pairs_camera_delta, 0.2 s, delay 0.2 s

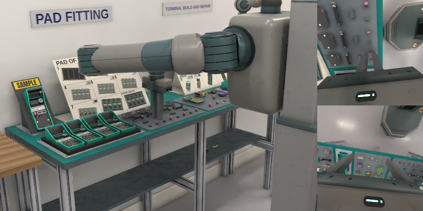R 382 -209 1862, 1 96 29, -72 21 -66, 128. L -5 45 1663, 2 96 30, 72 19 -66, 18. Base. Camera 572, -1 -95 -30

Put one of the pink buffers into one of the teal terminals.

R: position x=+0 y=+0 z=+0 rotation rx=+0.1 ry=+0.0 rz=+0.0 | L: position x=+0 y=+10 z=+3 rotation rx=+0.0 ry=-0.9 rz=-0.3 | base forward=+0 left=+0 turn_left=+0.0
